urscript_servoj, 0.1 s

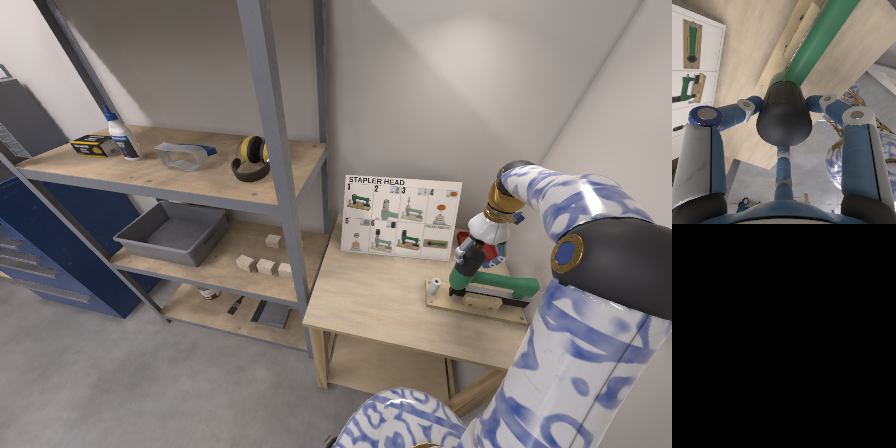R joints 13 26 11 85 -5 69 171, 553 -48 216, 0 0 -100, -99 -12 0, 55, tips 0 -35 146, 31 18 146, -32 18 147. Torso joints 461. Head 18 42. Camera 19 177 732, 71 23 -67, 31 -95 0
servoj([0.2336, 0.4583, 0.1904, 1.4804, -0.0896, 1.2095, 2.9905])
rq_move(157)
set_thumb([0.000, -0.035, 0.146])
set_index([0.031, 0.018, 0.146])
set_middle([-0.032, 0.018, 0.147])
set_torso([0.461])
set_head([0.3159, 0.7330])

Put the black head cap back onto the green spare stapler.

servoj([0.2342, 0.4593, 0.1916, 1.4833, -0.0904, 1.2070, 2.9847])
rq_move(154)
set_thumb([0.000, -0.036, 0.146])
set_index([0.032, 0.019, 0.146])
set_middle([-0.033, 0.019, 0.147])
